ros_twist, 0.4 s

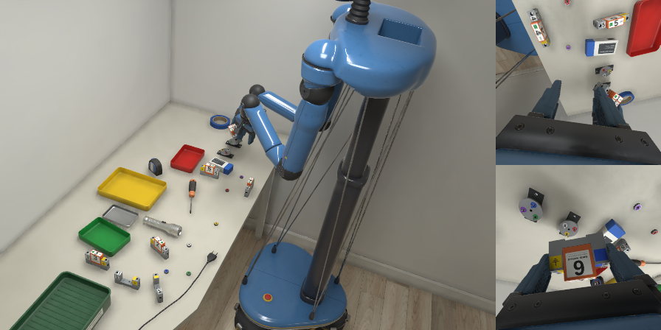R 465 -187 963, 28 19 -94, -65 76 -3, 89. L 374 -37 1048, 9 -30 -95, 93 -31 19, 57. Base. Camera -94 1564 2158, 21 -77 -60, -93 -35 12

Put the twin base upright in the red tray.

right_twist: {linear: {x: 0.175, y: -0.012, z: 0.035}, angular: {x: -0.15, y: -0.18, z: -0.87}}
right_gripper: {position: 0.079}
left_twist: {linear: {x: 0.005, y: 0.124, z: 0.094}, angular: {x: 0.23, y: -0.34, z: 0.06}}
left_gripper: {position: 0.057}
cmd_vel: {linear: {x: 0.000, y: 0.000}, angular: {z: 0.000}}
